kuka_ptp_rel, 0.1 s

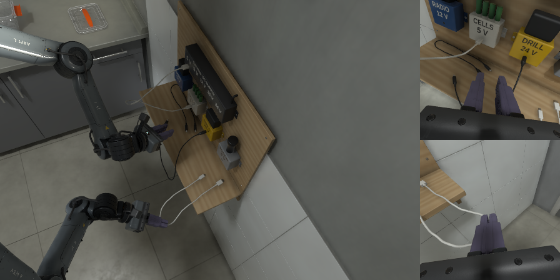R joints 2 27 -66 91 84 -42 -152, 410 -282 11, 73 -50 -47, -56 -83 0, 2. L joints 61 -3 -123 75 82 -101 -131, 540 -12 150, 83 30 -47, 34 -94 1, 23. Torso joints 585. Base. Camera 341 -545 1055, 31 41 -86, 89 -45 10

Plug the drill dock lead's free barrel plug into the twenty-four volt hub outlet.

R: PTP_REL {A1 0.02, A2 0.03, A3 0.02, A4 0.11, A5 0.05, A6 -0.03, A7 -0.11}
R: GRIP(0.0)
L: PTP_REL {A1 -1.66, A2 0.30, A3 0.46, A4 -1.74, A5 -3.43, A6 -1.19, A7 4.72}
L: GRIP(23.1)
